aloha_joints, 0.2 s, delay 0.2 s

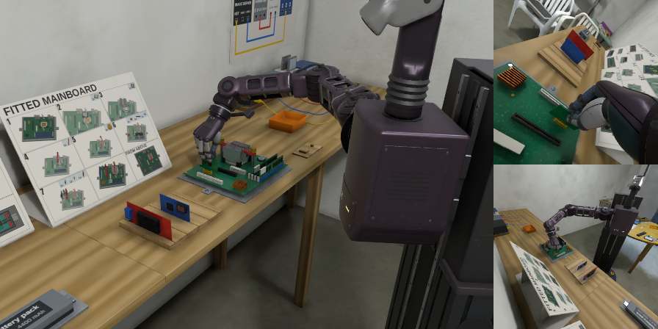R joints 61 87 -72 77 128 -64 -78, 412 -462 68, 3 -2 -100, 59 81 1, 0, tips 14 34 104, 21 42 105, 7 43 105, -9 35 47, -18 35 43. Torso joints 603. Base. Camera 317 779 651, -1 -90 -43, -100 -1 5
[1.057, 1.513, -1.263, 1.337, 2.228, -1.111, -1.355, 0.00, 0.014, 0.034, 0.104, 0.021, 0.042, 0.105, 0.007, 0.043, 0.105, -0.009, 0.035, 0.047, -0.018, 0.035, 0.043, 0.603, 0.000, 0.000, 0.000]

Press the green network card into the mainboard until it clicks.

[1.035, 1.499, -1.275, 1.315, 2.245, -1.093, -1.385, 0.00, 0.018, 0.064, 0.087, 0.015, 0.026, 0.098, 0.003, 0.028, 0.095, -0.009, 0.035, 0.047, -0.018, 0.035, 0.043, 0.603, 0.000, 0.000, 0.000]
